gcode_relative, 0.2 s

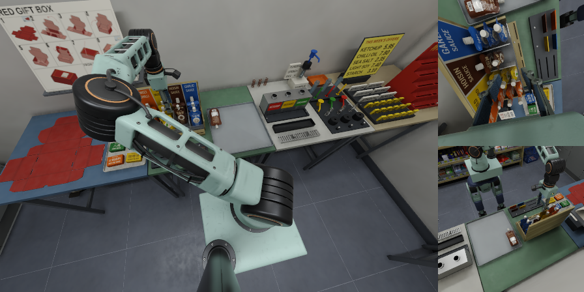R 566 254 234, 2 1 -100, -100 1 -2, 56. Base. Camera -14 122 757, 49 -10 -87, -20 -98 0

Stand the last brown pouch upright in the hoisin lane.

G91 G1 X-14.1 Y-29.0 Z-7.3 A1.3 B-1.3 C-11.0 S61.2
